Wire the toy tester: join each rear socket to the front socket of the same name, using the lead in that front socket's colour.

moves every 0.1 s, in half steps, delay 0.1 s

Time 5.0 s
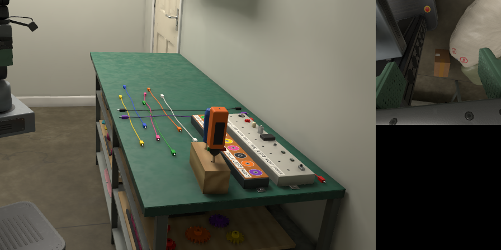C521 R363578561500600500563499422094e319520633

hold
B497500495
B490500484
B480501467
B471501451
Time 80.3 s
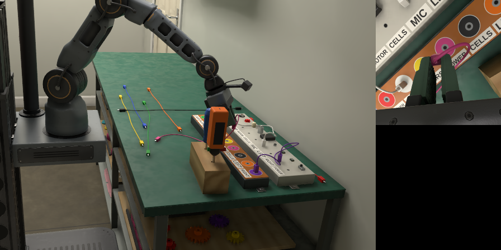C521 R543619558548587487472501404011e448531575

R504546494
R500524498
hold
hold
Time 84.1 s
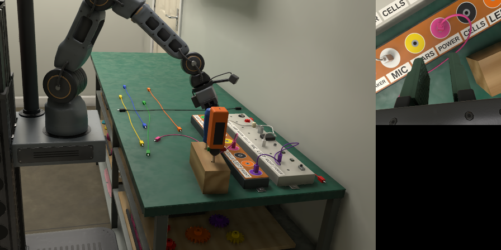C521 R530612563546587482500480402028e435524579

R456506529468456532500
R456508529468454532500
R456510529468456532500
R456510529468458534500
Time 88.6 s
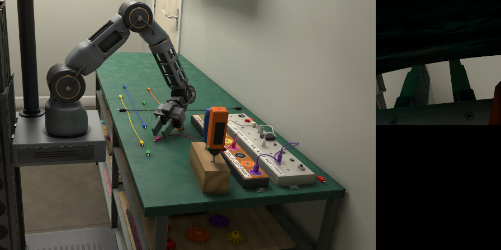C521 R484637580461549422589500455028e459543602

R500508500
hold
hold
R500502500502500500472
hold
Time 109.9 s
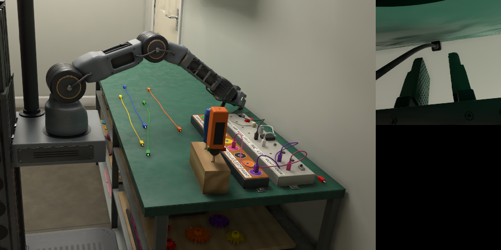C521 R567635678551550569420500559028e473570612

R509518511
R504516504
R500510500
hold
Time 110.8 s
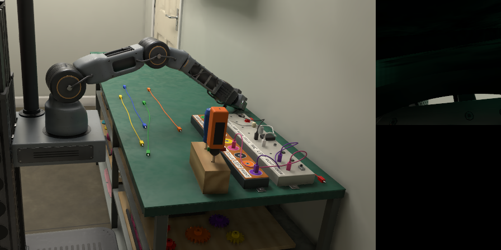C521 R568638680552550569420500560026e474574613

hold
hold
hold
hold
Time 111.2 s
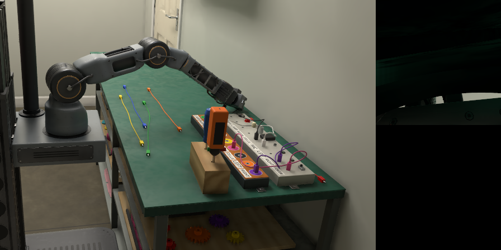C521 R568638680552550569420500559011e474574614

hold
R501484492
R499462480
R493436452496496502500
R489426423492490507500
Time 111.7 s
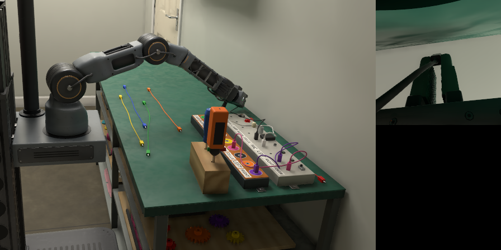C521 R568630675551551569419501559011e473566610

R487430399485482511500
R484442387477476516500
R484454381467470518500
R483462377459462519500
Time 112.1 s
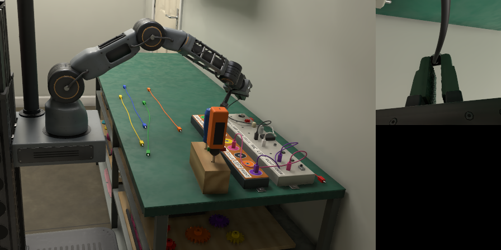C521 R565618655537564568412501547011e470556601

R485466373453460519500
R485470371451460517500
R483474373449458514500
R483476373449458510500
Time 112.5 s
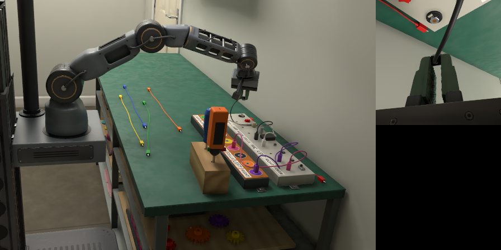C521 R561610624507589544401501515011e473557591

R481478375448458504500
R481480373448458500500
R481482371448458496500
R481486371447458494500
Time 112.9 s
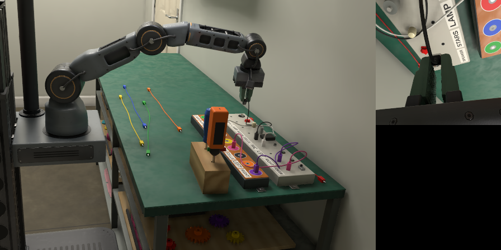C521 R557606597500600509401501484011e473555587

R479488371449456490500
R479492371451458483500
R477498369455460481500
R477506371459464481500
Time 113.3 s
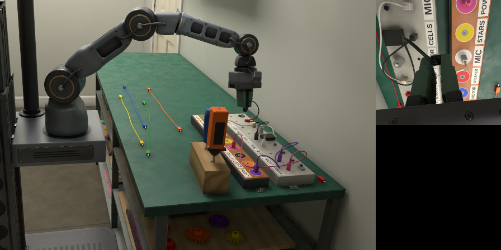C521 R552605569513596475411500455011e462542582

R479526375467470482500
R482546389477476486500
R487570425485484491500
R491586459492492495500
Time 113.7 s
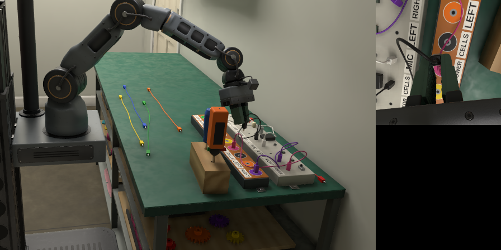C521 R549614547529588461420500440011e457537575

R497574486496496496500
R498550496
R498524500
R500508500
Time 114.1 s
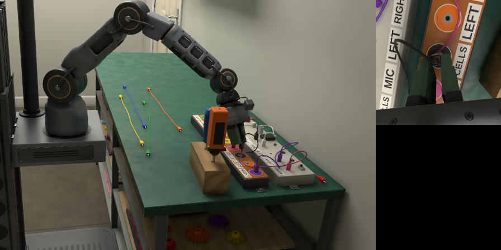C521 R548626545531586460421500439011e460540574

hold
hold
R500504500
R500508502
R500508502
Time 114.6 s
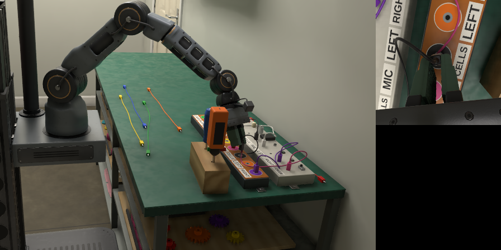C521 R548626545531587460421500439011e461540574

R500508500
R500510500
R500512500
R500514500
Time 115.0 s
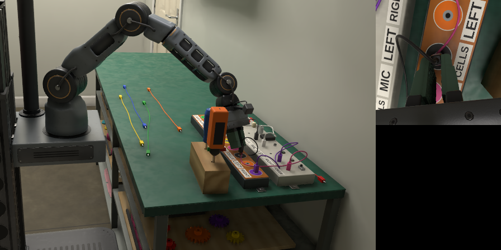C521 R548628545531586460421500439011e461541574

R500516500
R500524500
R500530500
R500528500
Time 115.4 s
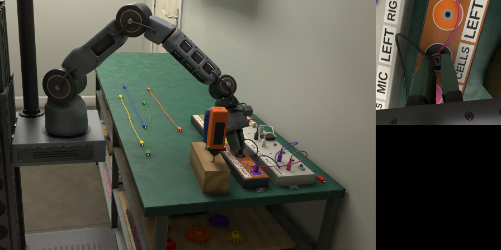C521 R548630545532586459421500439011e462542574

R500522500
R500512500
R500502500
R500500500
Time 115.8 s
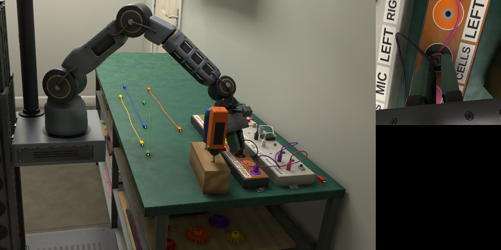C521 R548630545532586459421500439011e462542574

hold
R498500500
hold
R500498500
R500494500
R500486500
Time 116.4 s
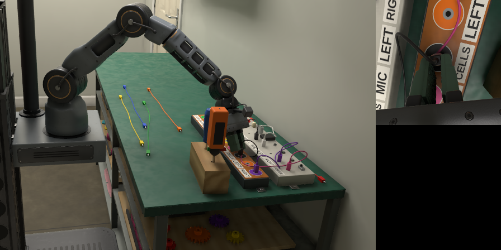C521 R548630545531587460421500439011e462542574

R498480500
R498476500
R498482502
hold
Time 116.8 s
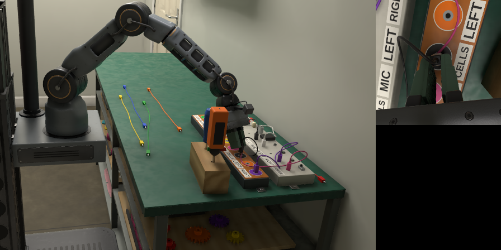C521 R548626545531586460421500439011e460540574

hold
hold
R498500500
R496502500
R496504500
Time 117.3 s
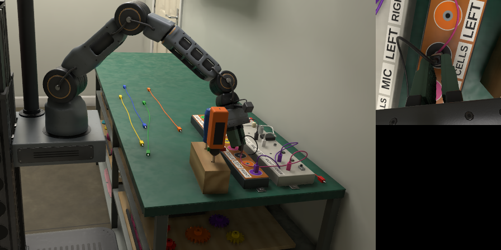C521 R548627545531586460421500439011e460540574

R500508500
R506506498
R514502497
R518500497
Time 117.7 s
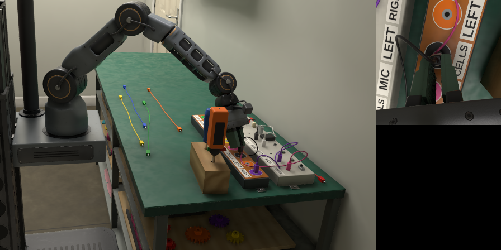C521 R549628545531587460421500439011e461541574

R522500496
R522502496
R520500497
R512500497
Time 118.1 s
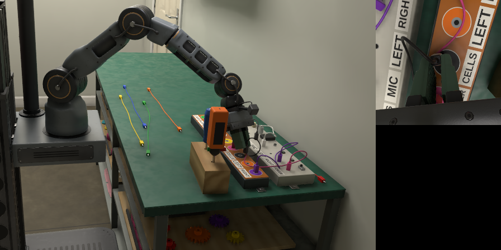C521 R553628544531587460421500439011e464544574

R500498500
R488496503
R478494504
R476494504
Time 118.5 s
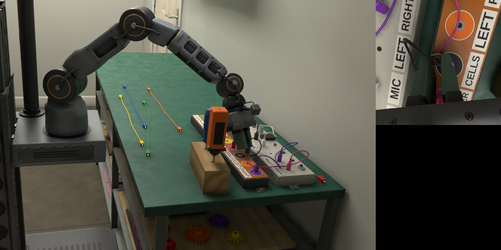C521 R552627544531586460421500439011e463542574

R478498504
R488500503
R496500502
hold
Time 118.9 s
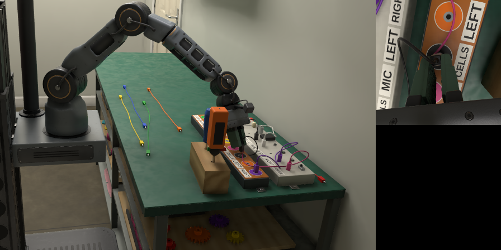C521 R549627545531587460421500439011e461540574

hold
R498498498500486500500
R498498498500470500500
R496498496500454500500
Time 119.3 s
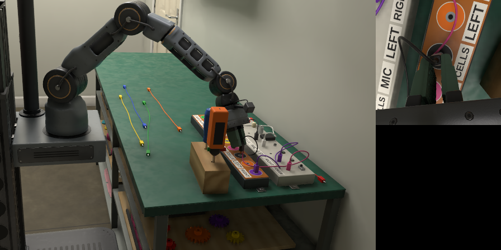C521 R548627545535586464428500430011e459539574

R498500496500446500500
R498500496502452500500
R498500496502464500500
R500500498500480500500
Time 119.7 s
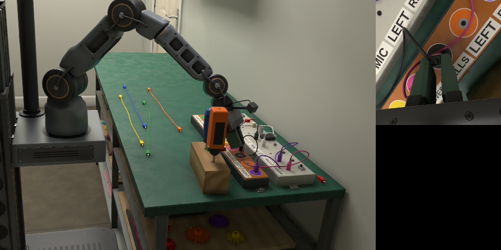C521 R548627544545587478456500410011e456537570

hold
hold
hold
R498504500
R496508500
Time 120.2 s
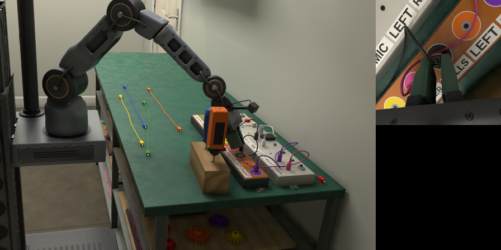C521 R548627544546587479459500409011e456537570

R498510500
R500512500
R500514500500498498500
R500516500
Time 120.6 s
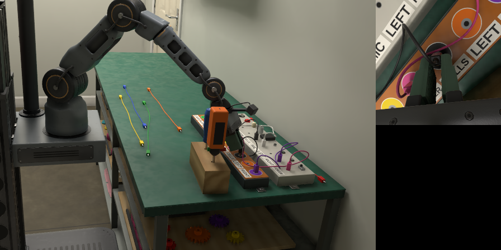C521 R547629544546586479459500409011e457537570

R500524500500500500500
R502530500
R500526500
R500520500
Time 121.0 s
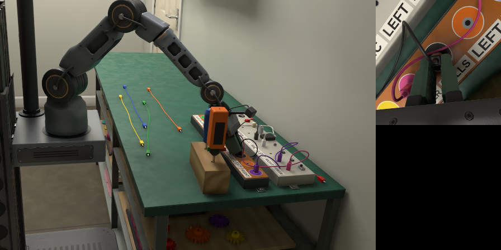C521 R547631544548585479459500409011e457538570

R500510500
R500500500
R500496500
hold
